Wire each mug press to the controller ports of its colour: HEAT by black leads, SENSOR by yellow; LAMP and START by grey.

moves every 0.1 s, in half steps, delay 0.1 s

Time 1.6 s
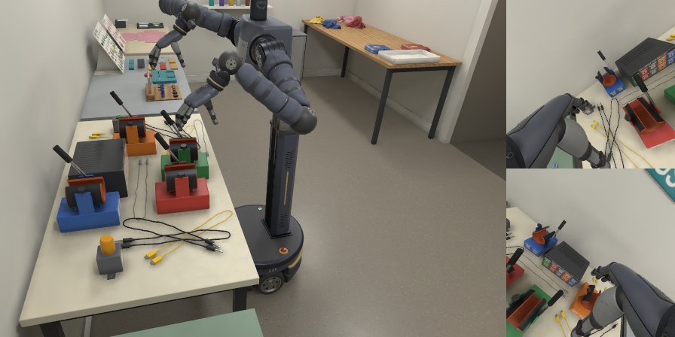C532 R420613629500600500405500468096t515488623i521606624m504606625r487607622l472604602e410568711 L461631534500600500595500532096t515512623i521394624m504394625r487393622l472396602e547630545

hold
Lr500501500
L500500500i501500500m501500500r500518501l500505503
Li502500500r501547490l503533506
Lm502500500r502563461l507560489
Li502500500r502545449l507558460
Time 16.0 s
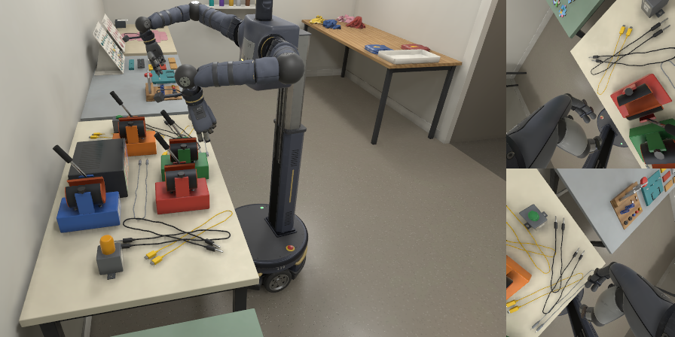C532 R390646718547574452481561577031t515524624i524569626m506571625r490540566l479539560e430584778 L466646549496574567455439565032t515477624i524430625m506429625r490460566l479461560e538584538

R502498499t500502500i499500500m500499500r500501500l500501500 L503498501t500498500i500501500m500501500r500500499l500499500 B452497572
Ri500501500r500501500 Lt500492499i500504499m500503499l500500499 B450497572
Rr500500501l500500501 Lt499502501i500498500m500498501r500500501l500500501 B451497570
B455497567
B461498558
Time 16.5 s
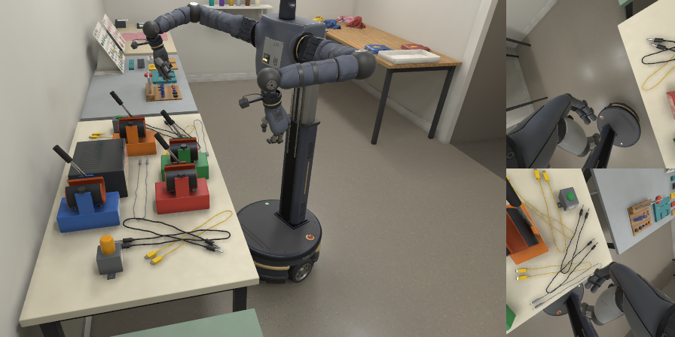C532 R407646693558574467462561569027t515526624i523568625m506568625r490541566l478539560e430584762 L525646550478574564440438551024t515472624i524434625m506433625r490460565l479461559e596584558

Lt500502500 B468498546
R494504501r500500499 B477499533
L491500500 B487499519
L490502498
R494504501 L490502498
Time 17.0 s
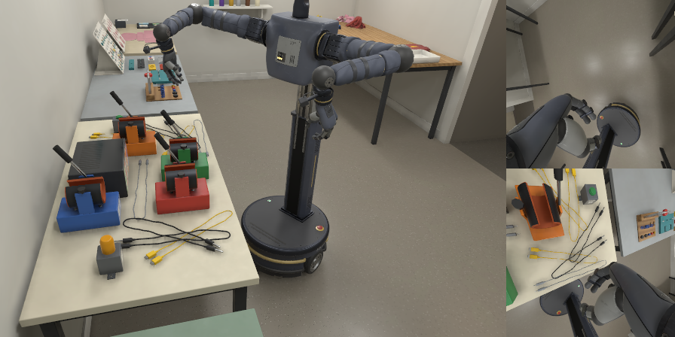C532 R421645682562574476451561562027t515526624i524568625m506568625r490540566l478539560e431584752 L559645558468574559433438541030t515476624i523431625m506431625r490460566l479461560e628584578

hold
hold
hold
R502518495501496508500
R497542484503490516500
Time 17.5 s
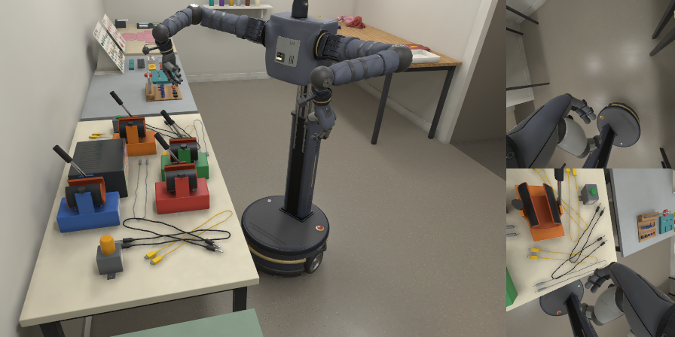C532 R420646682563574476451561562027t515526624i524568625m506568625r490540566l478539560e431585753 L558645558469574560433438541030t515476624i523431625m506431625r490460566l479461560e627584577

R494568470504482524500
R492588462504478533500
R493600459501476539500
R496604460500474539500e487518445
R498604460496474541500e489524444
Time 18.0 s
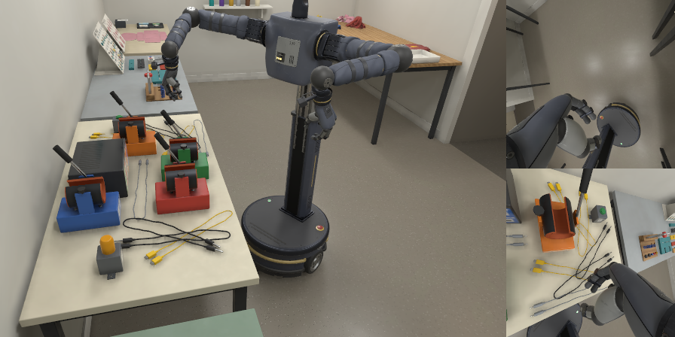C532 R418666675545588487429545554027t515526624i524568625m506568625r490540566l478539560e428587743 L558646558469574559433438541030t515476624i523431625m506431625r490460566l479461560e627584577

R496606460493474540500e490548448
R494608461492474541500 L498500501
R493608464487476540500
R494602466485476537500
R495590469486478532500
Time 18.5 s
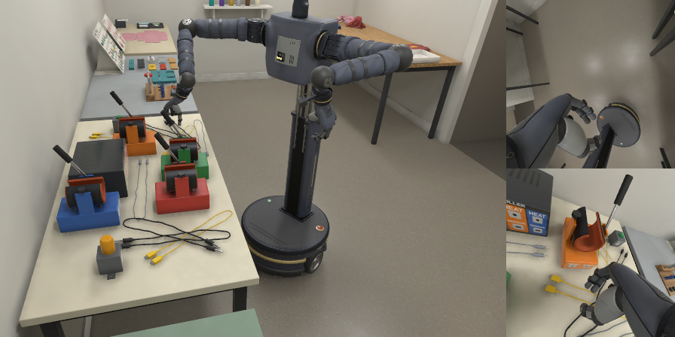C532 R415695664514598489407516532027t515526624i524568625m506568625r490540566l478539560e426599728 L558646558469574559433438541030t515476624i523431625m506431625r490460566l479461560e627584577

R497568477489484524500
R498546486492490517500
R497522493493496509500
hold
hold
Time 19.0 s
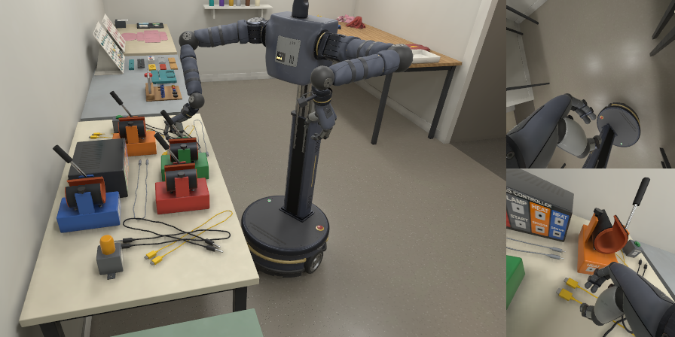C532 R414711658497598481402500518027t515526624i524568625m506568625r490540566l478539560e428610721 L558646558469574559433438541030t515476624i523431625m506431625r490460566l479461560e627584577

R500498500500500500500
hold
hold
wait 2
R498510486
R496522471
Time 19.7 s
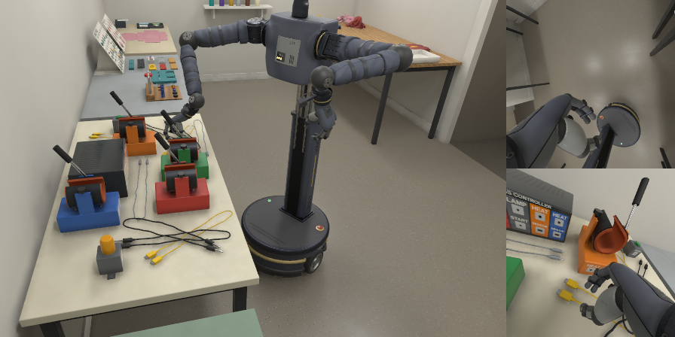C532 R414711658496598481402500518027t515526624i524568625m506568625r490540566l478539560e428610721 L558645558469574559433438541030t515476624i523431625m506431625r490460566l479461560e627584577

R496532460
R495536459502500499500 L501500497
R496536471
R499532487e510518472 L500500500
R504526498 L499498503
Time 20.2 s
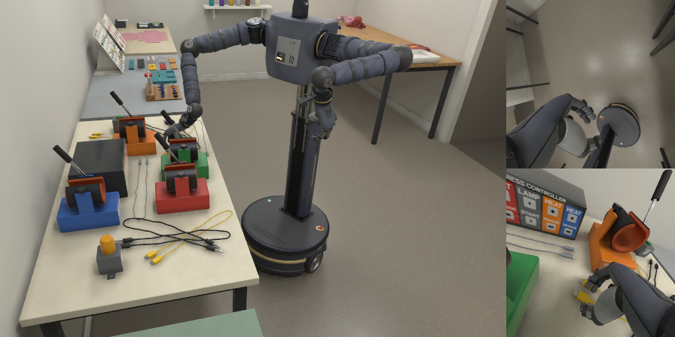C532 R413720649497598482402500518027t515526624i524568625m506568625r490540566l478539560e430616711 L558646558469574560433438541030t515476624i523431625m506431625r490460566l479461560e627584577

R506520499 L499498503
R506518499
R506514499t500504500i500496500m500496500
R504510500t500505500i500495500m500496500
R503510501t500505500i500495500m500496500
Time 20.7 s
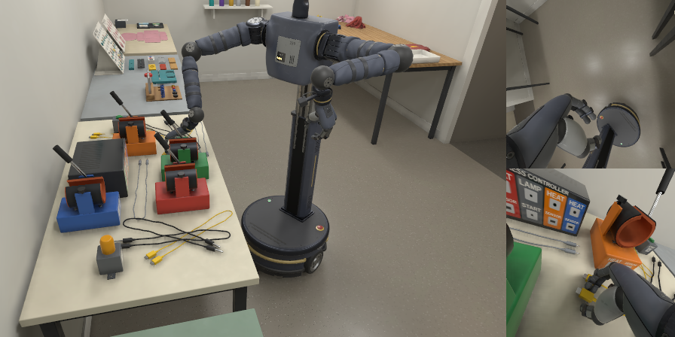C532 R414724649496598482402499518021t515528624i524565625m506564625r490540566l478539560e432619707 L558645558468574559433438541030t515476624i523431625m506431625r490460566l479461560e627584577

R500510500t500505500i500495500m500496501
Rt500502500i500495500m500502501
Rt500499500i500495500
Ri500495500
Rt501512496i499495498m500496499r500500499l501500499
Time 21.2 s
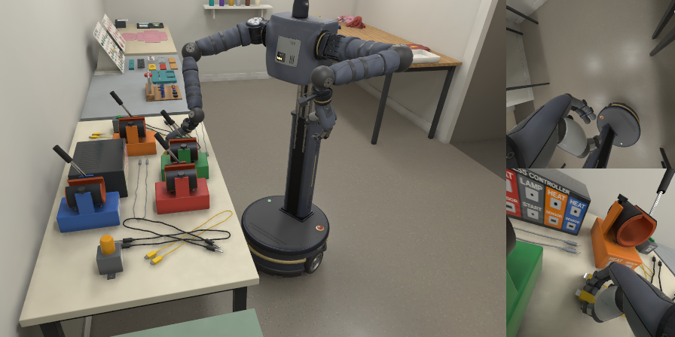C532 R414724648496598482402500518016t515529625i524560626m506561624r490540566l478539560e432620707 L558645558468574559433438541030t515476624i523431625m506431625r490460566l479461560e627584577

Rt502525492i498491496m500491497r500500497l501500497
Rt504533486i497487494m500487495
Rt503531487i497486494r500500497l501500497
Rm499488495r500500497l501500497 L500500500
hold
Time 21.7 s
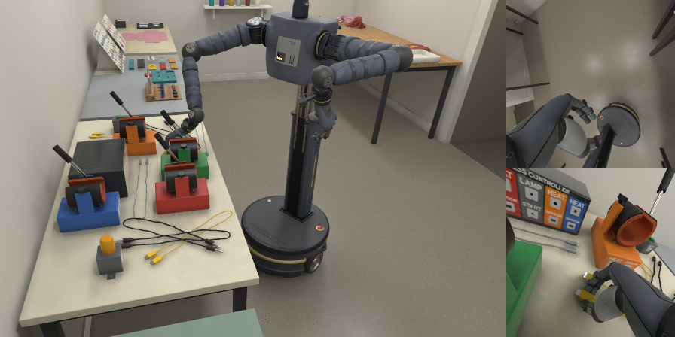C532 R414725649496598482402500518012t516532624i523560625m507559624r490540562l479539557e432620707 L558645558468574559433438541030t515476624i523431625m506431625r490460566l479461560e627584577

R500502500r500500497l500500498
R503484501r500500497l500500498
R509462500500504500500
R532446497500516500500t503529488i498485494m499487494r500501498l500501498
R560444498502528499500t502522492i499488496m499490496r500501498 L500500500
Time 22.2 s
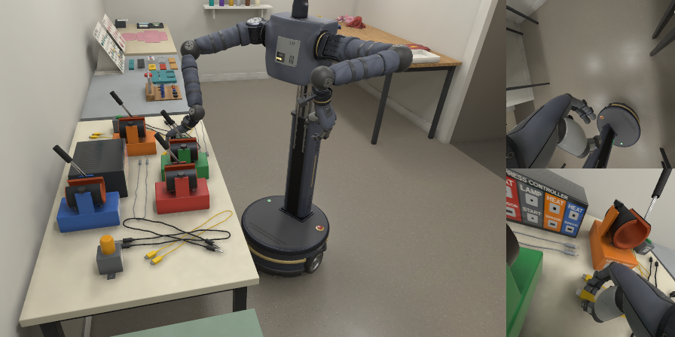C532 R415719648496598482402500521012t515533624i523560625m506560624r490540558l479539553e431617708 L558645558469574560433438541030t515476624i523431625m506431625r490460566l479461560e627584577

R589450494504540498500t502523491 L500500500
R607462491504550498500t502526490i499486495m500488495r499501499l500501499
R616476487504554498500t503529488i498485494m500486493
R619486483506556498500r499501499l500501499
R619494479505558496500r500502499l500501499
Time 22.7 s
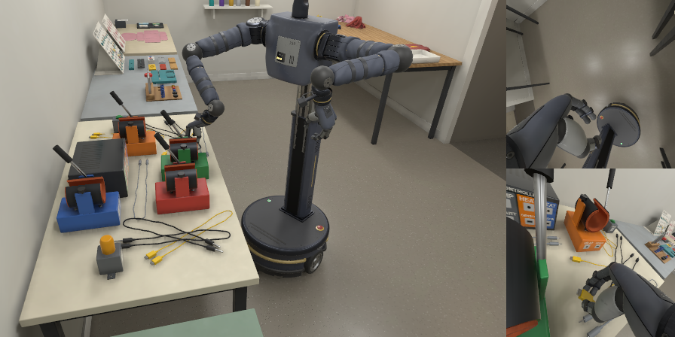C532 R441709646490599487419500559012t514533624i525560625m506560625r490541557l478541552e434618699 L558645558469574559433438541030t515476624i523431625m506431625r490460566l479461560e627584577

R618500471503556497500
R614508461503554497500e566532417
R608512453503554497500e573522416
R599512446502550495500t504526490i497487495m499487494
R587514449500544496500t505529488i497485494m499486493
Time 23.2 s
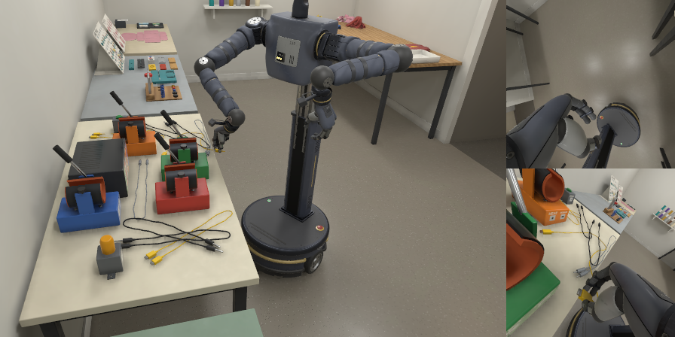C532 R471710637489599495459500591012t514533624i525560625m506560624r490543556l478542551e451628678 L558645558469574559433438541030t515476624i523431625m506431625r490460566l479461560e627584577

R564512461501532497500
R539508474499520498500
R519504488499510498500t504522492i497489496m499489495
Rt504519493m500491496
R500500500
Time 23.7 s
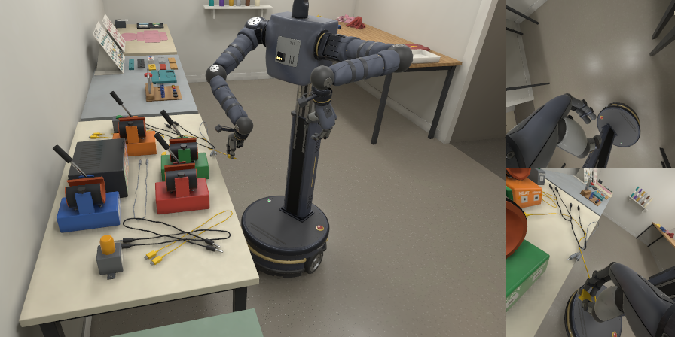C532 R484712629490599499480499598011t515533624i525560625m506559624r490543556l478542551e464634668 L558645558469574559433438541030t515476624i523431625m506431625r490460566l479461560e627584577

Rm500492496
hold
L502500499
hold
hold
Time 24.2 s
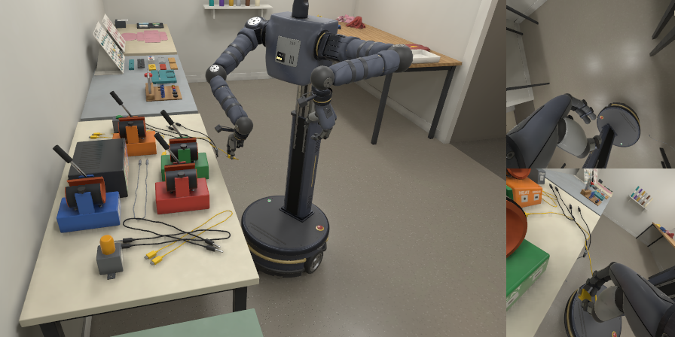C532 R484712629490599498479500598011t515533624i525560626m506559624r490543556l478542551e464634668 L558646558469574559433438541030t515476624i523431625m506431625r490460566l479461560e627584577

hold
hold
hold
hold
hold
